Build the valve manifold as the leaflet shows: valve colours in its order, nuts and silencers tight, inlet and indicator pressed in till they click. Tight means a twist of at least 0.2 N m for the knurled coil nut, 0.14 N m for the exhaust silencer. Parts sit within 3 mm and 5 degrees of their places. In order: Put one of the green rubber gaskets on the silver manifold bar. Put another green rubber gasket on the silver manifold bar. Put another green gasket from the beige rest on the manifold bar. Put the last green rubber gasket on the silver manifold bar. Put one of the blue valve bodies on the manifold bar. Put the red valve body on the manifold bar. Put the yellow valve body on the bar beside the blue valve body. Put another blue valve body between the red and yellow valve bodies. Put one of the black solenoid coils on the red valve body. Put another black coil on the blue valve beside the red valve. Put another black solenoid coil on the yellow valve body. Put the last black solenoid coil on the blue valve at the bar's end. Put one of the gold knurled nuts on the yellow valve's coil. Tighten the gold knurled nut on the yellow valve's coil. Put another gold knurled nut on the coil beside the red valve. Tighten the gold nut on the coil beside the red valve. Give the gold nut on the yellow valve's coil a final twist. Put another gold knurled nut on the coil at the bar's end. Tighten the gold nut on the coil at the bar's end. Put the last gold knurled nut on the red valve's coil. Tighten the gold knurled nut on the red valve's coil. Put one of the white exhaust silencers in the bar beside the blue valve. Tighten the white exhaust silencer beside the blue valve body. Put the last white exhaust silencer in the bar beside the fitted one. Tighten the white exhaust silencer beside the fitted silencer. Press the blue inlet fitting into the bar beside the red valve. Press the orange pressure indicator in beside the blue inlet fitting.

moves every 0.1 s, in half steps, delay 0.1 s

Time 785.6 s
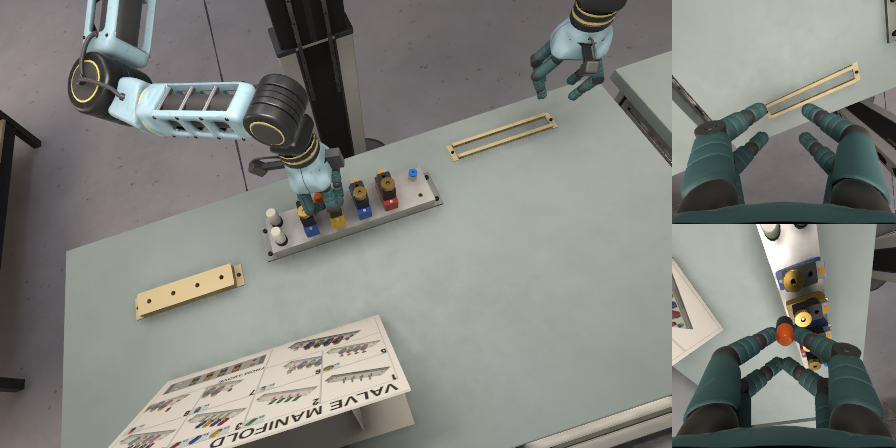C563 R481649332514599499505500600012t519487631i519515631m481504628r481493629e402606360 L583651381500600500402500518035t518526631i519474631m481474631r481526631e597576455

R648516551500544498500
R646532552500544498500
R638542548498542498500
R614554539498534498500
R581566528498524498500
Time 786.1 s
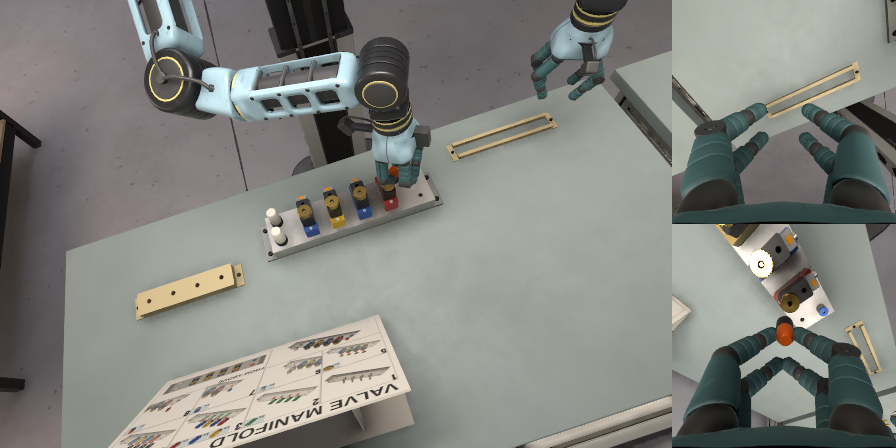C563 R513652343513599495538500593012t519487631i519515631m481504628r481493629e432607362 L583651381500600500402500518035t518526631i519474631m481474631r481526631e597576455

R543578516498514498500
R514582507
R498574502
R494556500
R494534500500500498500
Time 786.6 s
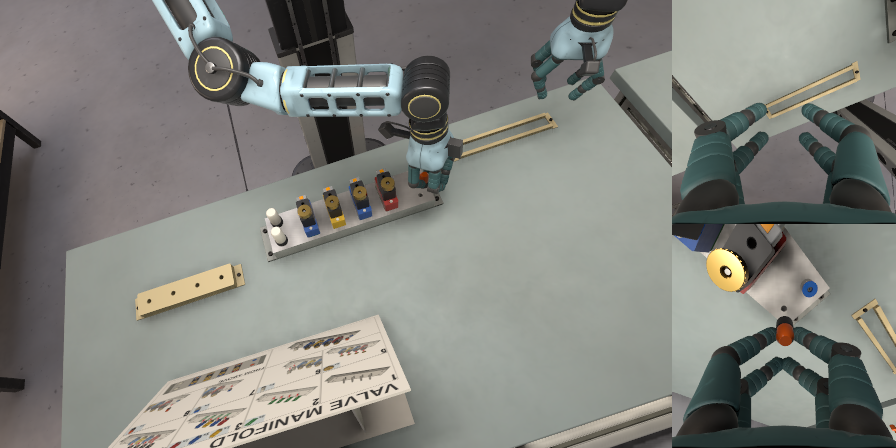C563 R525667346512599493548501588012t519487631i519515631m481504628r481493629e443610368 L583651381500600500402500518035t518526631i519474631m481474631r481526631e597576454

Ri499478490
hold
Ri499479490
hold
hold
hold
